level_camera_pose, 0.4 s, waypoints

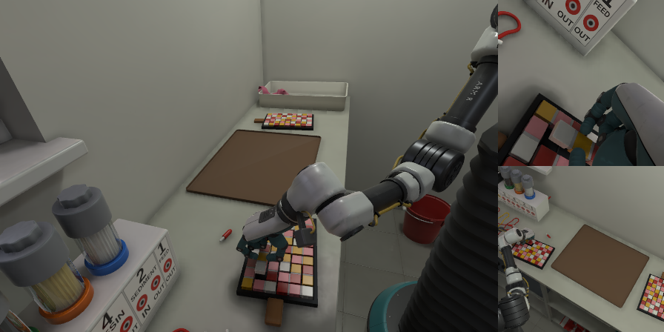R -4 485 382, -1 100 -2, -98 0 20, 8, tips 18 30 107, 18 62 108, 7 45 63, -11 43 56, -22 42 51. Base. Camera 526, -4 53 85, 100 7 0
R499621345499600498402500520008t500500500i500500500m500500500r500500500l500500500 B500500500

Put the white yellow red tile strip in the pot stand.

R499626346500600498402500518000t500506497i501493497
